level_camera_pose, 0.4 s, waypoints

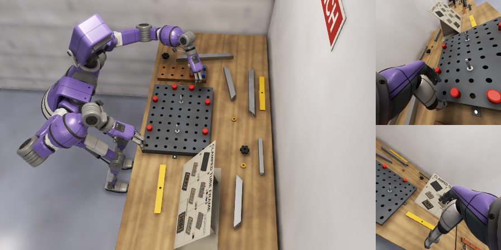R -271 1162 728, 0 100 0, 100 0 -9, 96, tips 15 -12 123, 21 106 124, 4 106 125, -13 107 122. L 4 1400 1298, 0 100 0, -47 0 88, 49, tips 15 -14 124, 24 -79 126, 7 -79 126, -10 -41 66. Base. Camera 1529, -2 82 57, 100 2 0
R432791432500600500600500491096t500500500i500500500m500500500r500500500 L501850574500600500453500588049t500500500i500500500m500500500r500500500 B500500500

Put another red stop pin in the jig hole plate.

L497859598500600500457500590050m500501500r500500499
